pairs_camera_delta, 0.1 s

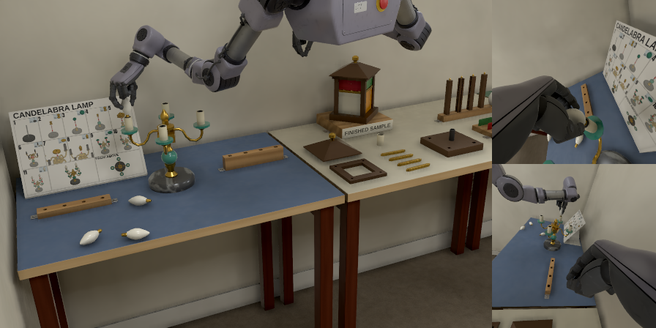R 209 -402 2037, 0 100 8, -100 0 1, 0, tips 15 41 124, 21 52 125, 5 49 125, -12 41 60, -27 39 55. L -394 -197 1841, 5 92 40, 79 -28 54, 25, tips 15 -27 124, 22 -66 125, 5 -68 125, -11 -40 61, -27 -38 56. Base. Camera 831, -5 -92 -40

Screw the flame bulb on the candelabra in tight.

R: position x=+0 y=+0 z=+0 thumb thumb_x=+1 thumb_y=+4 thumb_z=-1 index index_x=+0 index_y=-2 index_z=-1 middle middle_x=+0 middle_y=+0 middle_z=-1 ring ring_x=+0 ring_y=+0 ring_z=+0 little little_x=+0 little_y=+0 little_z=+0 | L: position x=+0 y=+1 z=-1 rotation rx=+1.4 ry=+24.2 rz=+10.5 grip=-15 thumb thumb_x=+1 thumb_y=-11 thumb_z=-2 index index_x=+0 index_y=+6 index_z=-1 middle middle_x=+0 middle_y=+5 middle_z=-1 ring ring_x=+0 ring_y=+0 ring_z=-2 little little_x=+0 little_y=+0 little_z=-2 | base forward=+0 left=+0 turn_left=+0.0
